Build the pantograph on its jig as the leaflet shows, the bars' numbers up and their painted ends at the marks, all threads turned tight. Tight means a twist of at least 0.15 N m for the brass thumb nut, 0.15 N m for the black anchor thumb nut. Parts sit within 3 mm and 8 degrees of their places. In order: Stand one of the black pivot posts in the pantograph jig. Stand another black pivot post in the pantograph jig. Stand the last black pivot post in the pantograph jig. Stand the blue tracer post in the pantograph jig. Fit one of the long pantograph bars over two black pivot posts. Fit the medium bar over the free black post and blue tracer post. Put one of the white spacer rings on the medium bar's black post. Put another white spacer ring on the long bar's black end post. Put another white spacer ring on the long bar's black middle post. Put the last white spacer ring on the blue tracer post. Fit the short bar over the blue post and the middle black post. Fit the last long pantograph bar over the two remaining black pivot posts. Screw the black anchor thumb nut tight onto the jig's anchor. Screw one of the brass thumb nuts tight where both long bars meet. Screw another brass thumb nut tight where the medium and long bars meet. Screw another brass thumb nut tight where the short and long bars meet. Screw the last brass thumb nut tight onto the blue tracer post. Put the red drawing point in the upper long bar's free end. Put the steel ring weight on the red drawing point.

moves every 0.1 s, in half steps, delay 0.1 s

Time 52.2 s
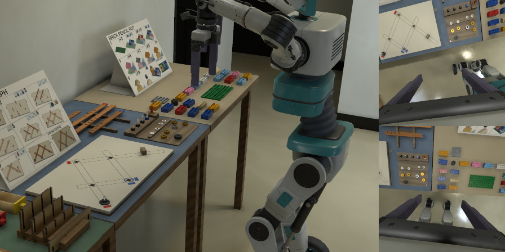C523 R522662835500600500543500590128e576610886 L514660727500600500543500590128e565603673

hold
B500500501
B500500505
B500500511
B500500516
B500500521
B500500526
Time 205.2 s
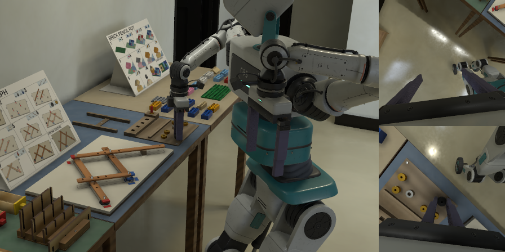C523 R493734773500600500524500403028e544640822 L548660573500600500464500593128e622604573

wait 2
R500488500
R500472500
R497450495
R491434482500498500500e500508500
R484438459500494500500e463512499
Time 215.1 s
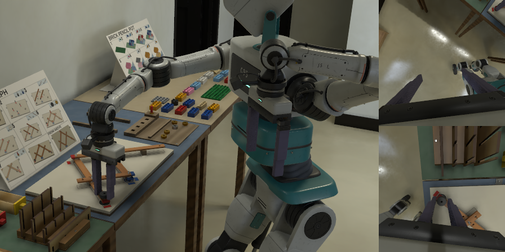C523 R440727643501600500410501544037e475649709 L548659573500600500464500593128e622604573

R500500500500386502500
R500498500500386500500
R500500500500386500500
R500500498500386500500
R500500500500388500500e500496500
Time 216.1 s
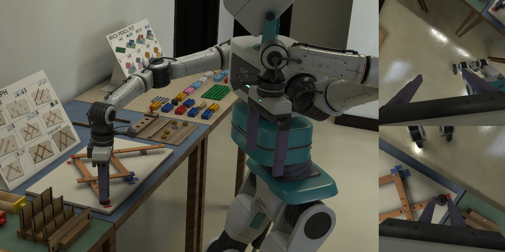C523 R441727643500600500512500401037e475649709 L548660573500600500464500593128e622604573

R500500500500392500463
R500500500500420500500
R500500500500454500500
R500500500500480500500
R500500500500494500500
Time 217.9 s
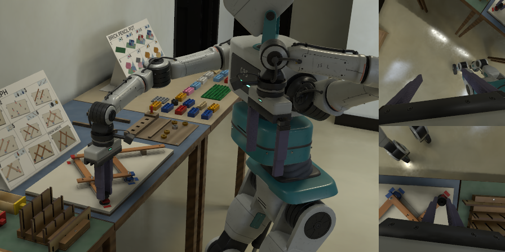C523 R441727643500600500447500415028e475649709 L548660573500600500464500593128e622604572

R500500500500614500500
R500500500500614500500e500496498
R500500500500614500500
R500500502500612500500
R500500502500612500500
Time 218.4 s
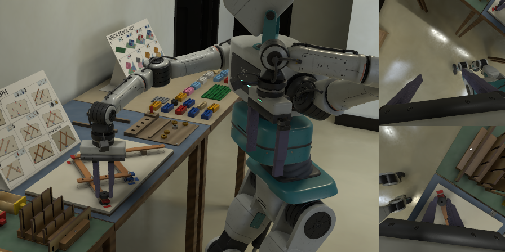C523 R441727643500600500400500507028e475649709 L548660573500600500464500593128e622604572

R500502502502614500500e502496493
R500502500502614500500
R500502500500614500500
R500502502500614500500
R500502502500612500500e498496499
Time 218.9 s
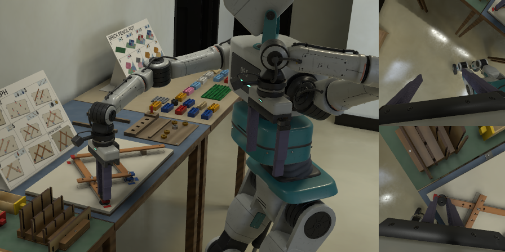C523 R441727643500600500458500591028e475649709 L548660573500600500464500593128e622603572

R500502502500612500500
R500502500500614500500
R500502500500614500500
R500502500500614500500e500498502
R500502502500614500500
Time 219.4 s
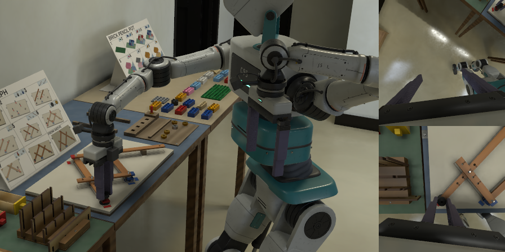C523 R441727643500600500560500580028e475649709 L548660573500600500464500593128e622604572

R500502502500612500500
R500502502500606500510
R500502500500580500500e501496496
R500502500500548500500
R500502500500522500500
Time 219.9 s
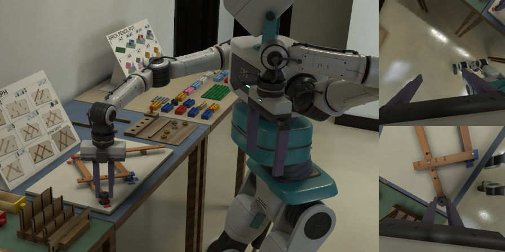C523 R441727643500600500600500497028e475648709 L548659573500600500464500593128e622604573

hold
R500498500
R500498500
hold
hold
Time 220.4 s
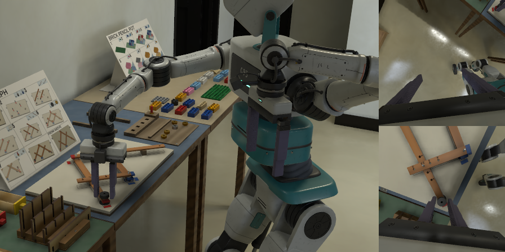C523 R441727643500600500599500487038e475648709 L548660573500600500464500593128e622604572

hold
R500500500500452500500
R500500500500404500500
R500500500500388500500
R500500500500388500500e500496498
R500500500500386500500
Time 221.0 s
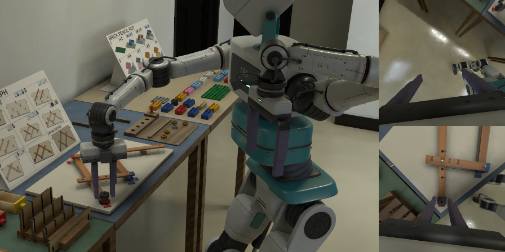C523 R440727643500600500591500542038e475649709 L548660573500600500464500593128e622604572

R500498500500386500500
R500500502500386500500
R500500500500386500500e500498498
R500500500500388500500
R500500498500388500500
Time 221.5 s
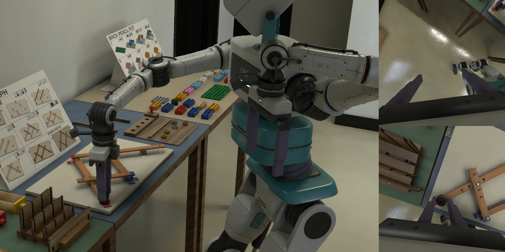C523 R441727643500600500506500600038e475648709 L548660573500600500464500593128e622604572

R500500500502386500500
R500500500500386500500e501496494
R500500500500388500500
R498500500500388502500
R500500500500386500500
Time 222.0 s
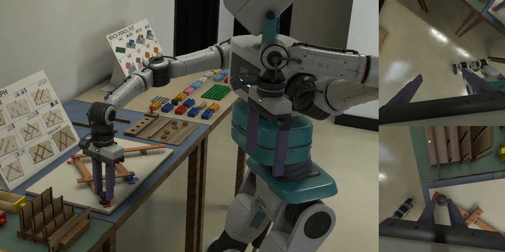C523 R440727643500600500415500553038e475648709 L548660573500600500464500593128e622603572

R500498500500386500500
R500500500500386500500e500496498
R500500500500386500500
R500500500500388500500
R500500500500388500500
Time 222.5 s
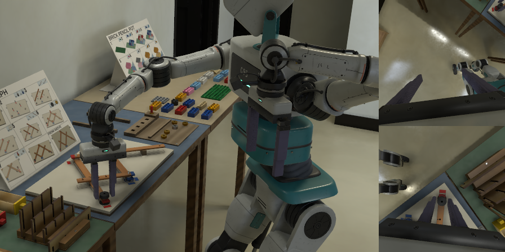C523 R440727643500600500413500451038e475649709 L548660573500600500464500593128e622604572

R500500500500386500500e500496502
R500500500500386500500
R500500500500388500500
R500500500500388500500
R500500500500386500500e500496500
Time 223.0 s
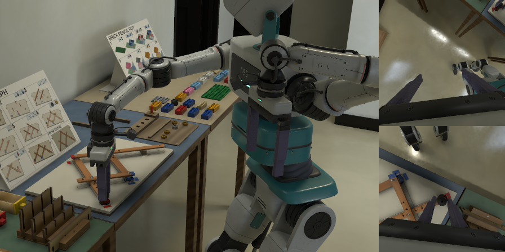C523 R440727643500600500501500400038e475649709 L548660573500600500464500593128e622604572

R500500500500392500462
R500498500498420500500
R500500500500454500500
R498500500500480500500
hold
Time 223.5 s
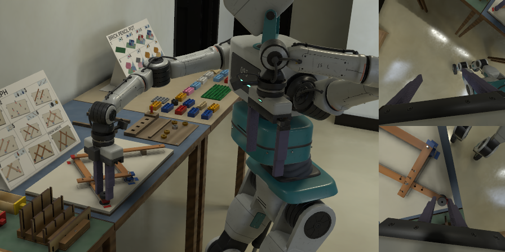C523 R440727643500600500574500433038e475649709 L548660573500600500464500593128e622603572

hold
R500500500500500500500
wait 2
R498500500500548500500
R498500500500596500500e500496500
R498500500500612500500
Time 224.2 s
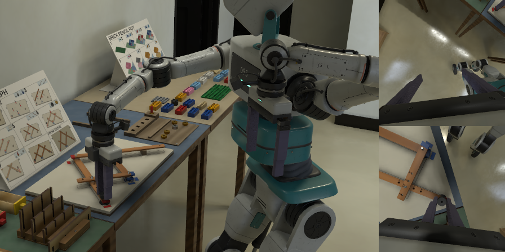C523 R441727643500600500557500418028e475649709 L548660573500600500464500593128e622603572

R498500500500612500500
R498500500500614500500
R498500500500614500500e500496500
R498500500500612500500
R499500502500612502500
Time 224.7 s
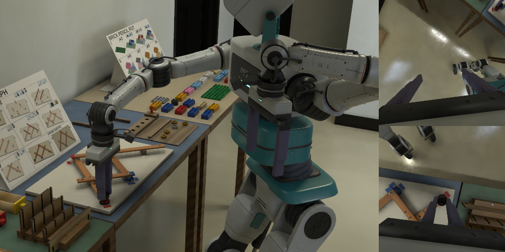C523 R441727643500600500456500410028e475649709 L548660573500600500464500593128e622604572

R499500502500614502500
R499500502500614500500e499496502
R499500502500614500500
R499500502500614500500
R500500502500614500500
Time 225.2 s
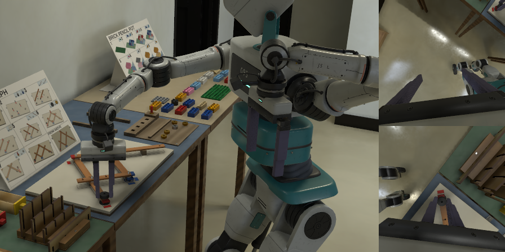C523 R441727643500600500400500495028e475649709 L548660573500600500464500593128e622604572

R500500502502612500500e502496493
R500500502502612500500
R500500502500614500500
R500502502500614500500
R500502502500614500500e500496498
